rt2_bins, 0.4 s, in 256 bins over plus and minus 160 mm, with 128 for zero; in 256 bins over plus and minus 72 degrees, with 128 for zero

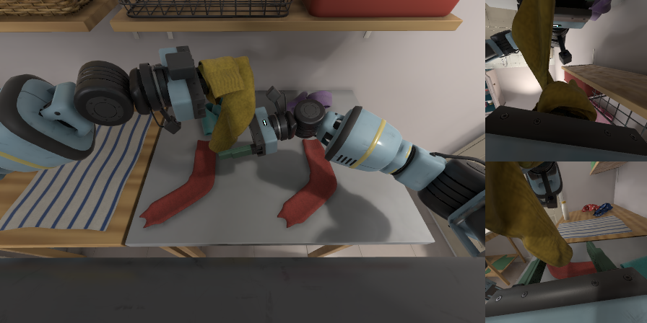R 482 49 124, -19 97 -15, 98 19 1, 75. L 499 6 279, 34 -94 -7, 92 31 24, 3. Base. Head 0 56. Camera 189 0 467, 56 0 -83, 0 -100 0

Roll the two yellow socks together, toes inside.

0 124 146 125 128 128 128 80 128 128 128 128 128 128 255 128 128 128 128 128
